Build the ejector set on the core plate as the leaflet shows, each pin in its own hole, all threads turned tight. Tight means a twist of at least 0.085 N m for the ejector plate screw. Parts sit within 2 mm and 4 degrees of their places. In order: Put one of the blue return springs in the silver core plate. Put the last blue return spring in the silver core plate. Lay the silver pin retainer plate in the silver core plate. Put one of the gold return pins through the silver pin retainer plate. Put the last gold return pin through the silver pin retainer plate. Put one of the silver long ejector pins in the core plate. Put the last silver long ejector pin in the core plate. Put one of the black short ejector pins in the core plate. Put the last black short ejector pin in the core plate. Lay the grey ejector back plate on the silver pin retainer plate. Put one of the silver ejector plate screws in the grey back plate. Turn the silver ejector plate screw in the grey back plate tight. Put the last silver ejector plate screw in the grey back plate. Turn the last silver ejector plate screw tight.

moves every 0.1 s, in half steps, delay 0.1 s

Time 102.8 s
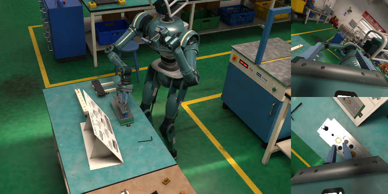C536 R476817668493593464402500521021e452768757 L516690673444511582573459555110e581749643

R498494501
R499482503
R491470515500498500500
R477462533500492500500
R460464555502486499500
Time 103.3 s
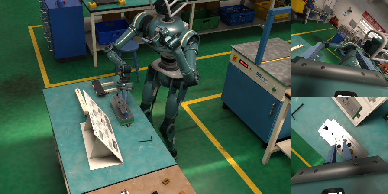C536 R475812670493593464402500519021e450767758 L516690673444511582573459555110e581749643

R449472571502484499500
R442482580502482499540
R440492585504480500540
R438506586504478500540
R438520586502478499540
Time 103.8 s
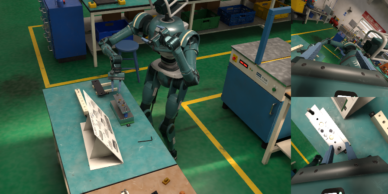C536 R461807690499594465400500503041e439763777 L516690673444511582573459555110e581749643

R438528586502480499533e478482600
R438532586503480501500
R438534586503480501500
R440534585503478501500
R440534585503478501500
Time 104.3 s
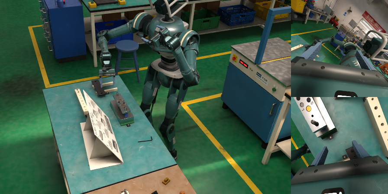C536 R446813711504594467401500486078e434759803 L516690673444511582573459555110e581749643

R438534586503480501500
R439534583503480501500
R440532581503480501500
R450526568502484499500
R464518549502488499500
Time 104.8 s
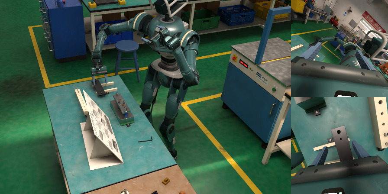C536 R429823735510595471406500466078e435753821 L516690673444511582573459555110e581749643

R480512530501492502500
R492506512
hold
hold
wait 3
R500514500
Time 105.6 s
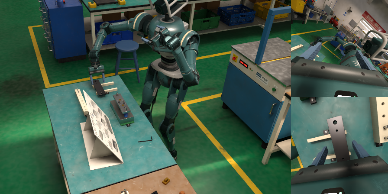C536 R425825740511595471408499462078e436752826 L516690673444511582573459555110e581749643

R500530500
R501546502
R499550503
R498540501
R500524500
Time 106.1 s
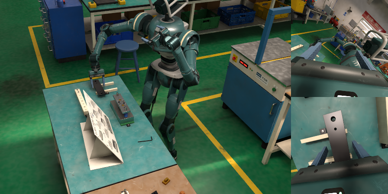C536 R425834740511595472408500462078e437755824 L516690673444511582573459555110e581749643

R500510500500500500500
hold
R500500500
R500500500500500500460
R500500500500500500460
R500500500500500500460
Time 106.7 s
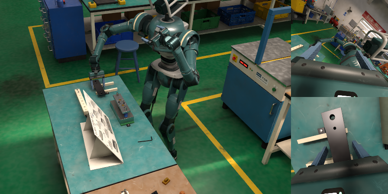C536 R425836740511595471408500462078e437757823 L516690673444511582573459555110e581749643

R500500500500500500460
R500500500500500500460
R500500500500500500490
R500500500500500500490
R500500500500500500490
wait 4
R499488498
R502476495
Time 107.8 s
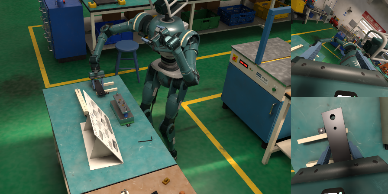C536 R425836740512595472408500462056e437757823 L516690673444511582573459555110e581749643

R509454479e491482493
R516434459
R527424439
R536430425
R541436416
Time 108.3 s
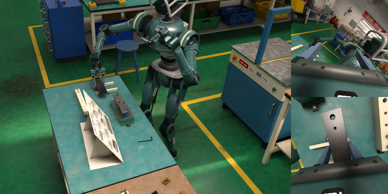C536 R430824731511595472408500462056e435754820 L516690673444511582573459555110e581749643

R541440414
R543440414
R543442415
R543450414
R543458409
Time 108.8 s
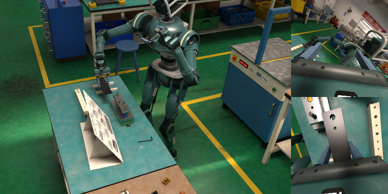C536 R441810708512595472408500462056e433756801 L516690673444511582573459555110e581749643

R545474408e509500406
R548484405e516498403
R548490405e525500401
R549490402e532498403
R547492408e538496407
